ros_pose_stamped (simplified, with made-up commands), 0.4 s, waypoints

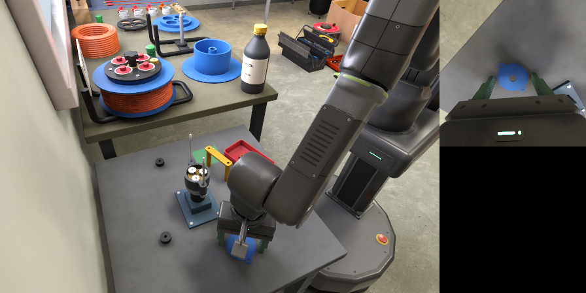R 583 0 699, 0 0 -100, 66 -75 0, 80. Base. Camera 818 179 1265, -47 -55 -69, -78 62 4
pose: {position: {x: 0.5833, y: 0.0000, z: 0.6992}, orientation: {x: 0.935, y: 0.356, z: 0.000, w: 0.001}}
gripper: {position: 0.0795}
base: {forward: 0.0000, left: 0.0000, turn_left: 0.000}

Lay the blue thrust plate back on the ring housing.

pose: {position: {x: 0.5830, y: 0.0000, z: 0.6975}, orientation: {x: 0.935, y: 0.356, z: 0.001, w: 0.001}}
gripper: {position: 0.0617}
base: {forward: 0.0001, left: 0.0000, turn_left: 0.000}
